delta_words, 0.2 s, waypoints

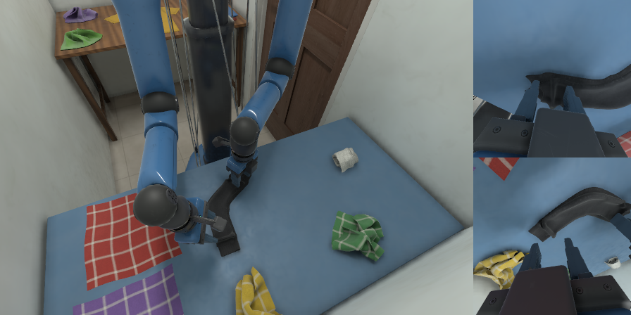R -50 594 217, 39 91 14, 6 -17 98, 43. L 31 659 418, 0 100 0, -65 0 -76, 44. Base. Camera 1444, 2 79 61, 100 -2 0

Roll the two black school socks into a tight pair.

R right 0 tipaway 0 open 1 L away 1 tipaway 0 B500500500
